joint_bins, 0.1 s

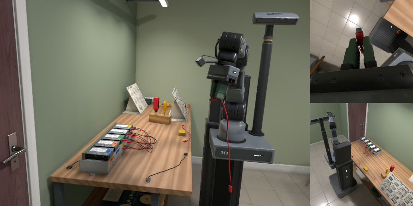R joints 15 15 75 -8 79 36, 525 -151 464, 16 -18 -97, -77 -64 -1, 11. Torso joints 548. Base. Camera 1378 -252 598, -97 -14 -20, -15 99 3

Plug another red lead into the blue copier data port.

128 128 128 128 128 128 1 128 128 128 128
